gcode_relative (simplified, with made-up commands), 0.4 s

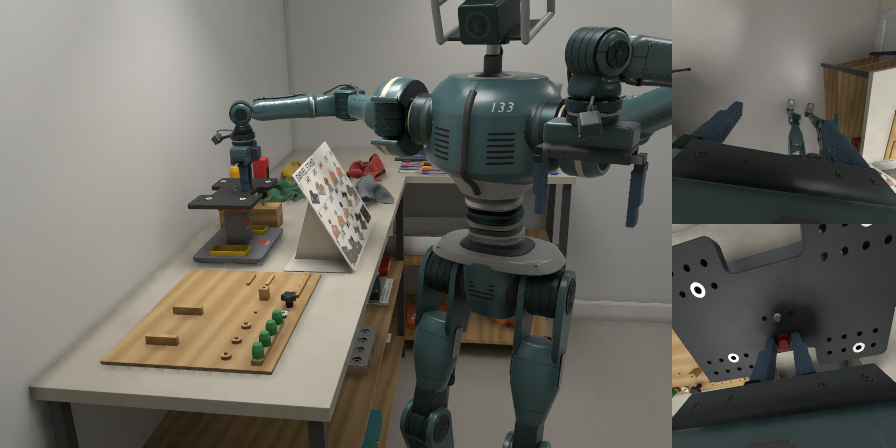R 57 -713 192, 0 0 -100, -90 -43 0, 22. L 476 325 392, 0 0 -100, 0 -100 0, 110. Base. Camera 1353 554 673, -76 -56 -32, -58 81 -4

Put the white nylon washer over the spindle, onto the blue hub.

T1 G91 G1 X0.8 Y0.8 Z10.5 A0.0 B0.0 C0.0 S24.6
